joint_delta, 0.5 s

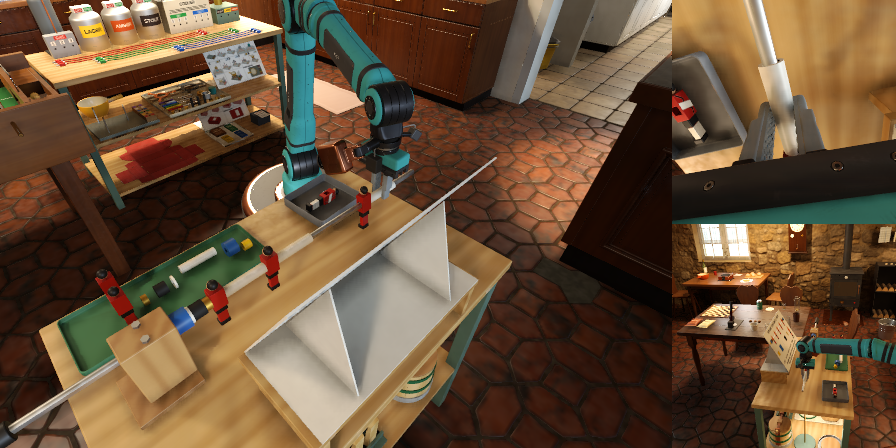R joints -24 6 96 0 78 69, 658 270 128, -1 0 -100, 70 71 0, 19. Base. Camera 1394 176 672, -75 -2 -66, -2 100 0

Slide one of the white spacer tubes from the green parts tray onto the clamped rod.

R596553433496510405492 B500500500
